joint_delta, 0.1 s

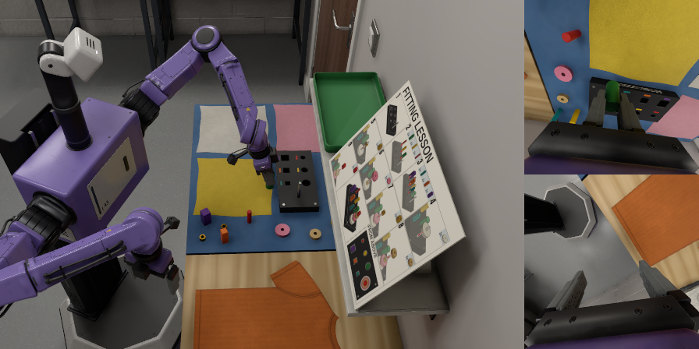R joints 152 58 52 120 88 111 -74, 390 -230 251, -1 0 -100, 100 0 -1, 94. L joints 141 59 37 120 -65 -81 101, 482 291 111, 24 11 -97, -43 90 0, 25. Torso joints 655. Base. Camera 851 -734 1367, -24 61 -75, 93 38 2

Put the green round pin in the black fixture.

R499500499500499499500500 L489536491448489497428476 B500500500
